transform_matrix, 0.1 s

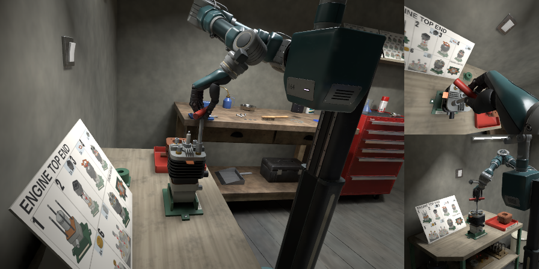R 405 17 1117, -1 0 -100, 92 -39 -1, 0, tips 18 38 124, 25 55 125, 4 52 124, -12 50 122, -27 54 109. Base. Camera 574 645 1265, -26 -92 -30, -97 23 12
matrix: 0.393 0.920 -0.013 0.405 0.920 -0.393 0.004 0.017 -0.002 -0.013 -1.000 1.117; gripper: 0.000; thumb: 0.018 0.038 0.124; index: 0.025 0.055 0.125; middle: 0.004 0.052 0.124; ring: -0.012 0.050 0.122; little: -0.027 0.054 0.109
base: 0.000 0.000 0.000

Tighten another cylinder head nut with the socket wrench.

matrix: 0.723 0.691 -0.004 0.408 0.691 -0.723 -0.001 0.016 -0.004 -0.002 -1.000 1.117; thumb: 0.018 0.071 0.108; index: 0.020 0.038 0.117; middle: 0.004 0.048 0.122; ring: -0.012 0.047 0.120; little: -0.027 0.051 0.109
